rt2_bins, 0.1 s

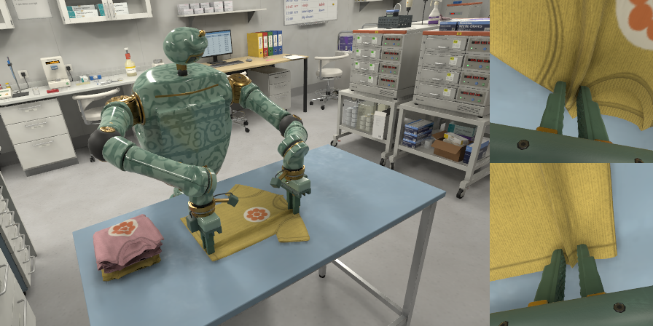R 622 -187 15, 1 0 -100, 100 -1 1, 15. L 615 121 14, 0 0 -100, -100 0 0, 15. Base. Camera 1301 -435 606, -78 45 -43, 52 85 -7

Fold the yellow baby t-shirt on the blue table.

0 128 128 128 128 128 128 226 127 128 128 128 128 128 227 128 128 128
